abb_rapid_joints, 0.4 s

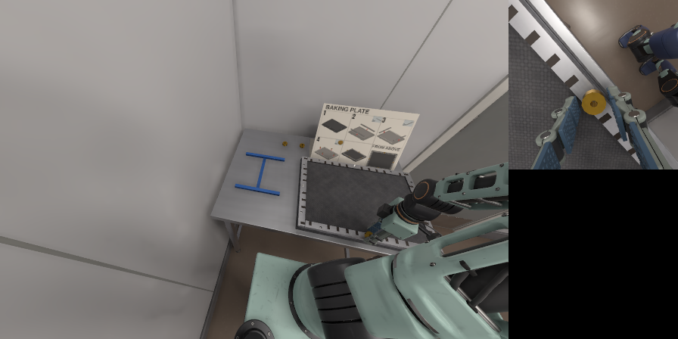R joints 70 26 30 136 -31 25 -79, 270 -226 86, -1 0 -100, -91 42 1, 39. Torso joints 435. Base. Head 12 52. Camera -7 151 714, 60 13 -79, 21 -98 0
MoveAbsJ [70.1,25.7,29.8,135.7,-30.9,25.2,-79.4], vmax, fine, tool0;
g_MoveTo 39.2;
Set_torso [435.3];
Set_base [0.0,0.0,0.0];
Set_head [12.0,52.0];

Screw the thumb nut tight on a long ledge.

MoveAbsJ [70.1,25.7,29.7,135.8,-30.7,25.2,-79.3], vmax, fine, tool0;
g_MoveTo 0.2;
Set_base [0.1,0.1,0.0];
